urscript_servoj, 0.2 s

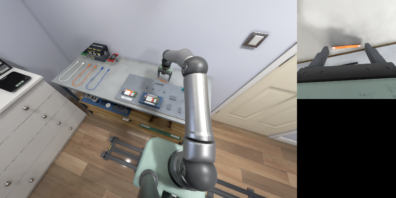R joints -17 60 13 63 -13 58 38, 654 268 36, 0 0 -100, -14 -99 0, 90. Torso joints 490. Base. Camera -2 174 708, 50 18 -85, 34 -94 0
servoj([-0.2966, 1.0493, 0.2235, 1.1013, -0.2245, 1.0152, 0.6654])
rq_move(47)
set_torso([0.490])
set_base([0.000, 0.000, 0.0000])

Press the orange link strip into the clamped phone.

servoj([-0.2963, 1.0470, 0.2234, 1.1063, -0.2254, 1.0095, 0.6650])
